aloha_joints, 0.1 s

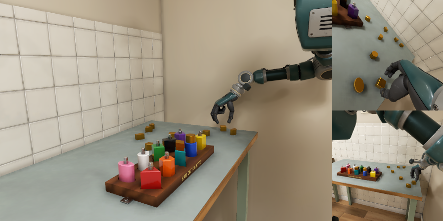R joints -22 53 7 104 66 -47 -24, 407 -363 49, 0 -1 -100, 91 42 0, 39, tips 15 20 124, 23 74 125, 7 74 125, -10 40 66, -21 39 59. Torso joints 845. Base. Camera 84 750 316, 49 -85 -18, -87 -49 -3
[-0.390, 0.931, 0.127, 1.822, 1.149, -0.824, -0.411, 0.41, 0.015, 0.020, 0.124, 0.023, 0.074, 0.125, 0.007, 0.074, 0.125, -0.010, 0.040, 0.066, -0.021, 0.039, 0.059, 0.845, 0.000, 0.000, 0.000]

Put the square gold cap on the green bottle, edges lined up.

[-0.386, 0.924, 0.118, 1.813, 1.144, -0.816, -0.419, 0.40, 0.015, 0.021, 0.124, 0.023, 0.074, 0.125, 0.007, 0.074, 0.125, -0.010, 0.040, 0.066, -0.021, 0.039, 0.059, 0.845, 0.000, 0.000, 0.000]
